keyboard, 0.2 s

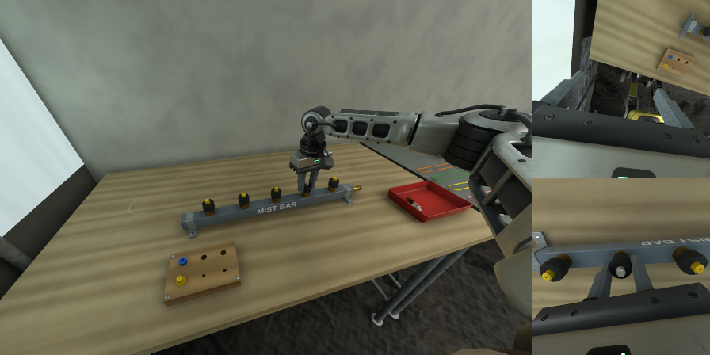R 127 343 447, 0 100 0, -91 0 -42, 30. L -398 42 128, 0 100 0, 94 0 35, 110. Base. Head -20 34. Camera 415, 0 57 82, 100 0 0

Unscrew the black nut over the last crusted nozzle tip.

R> q24 x10
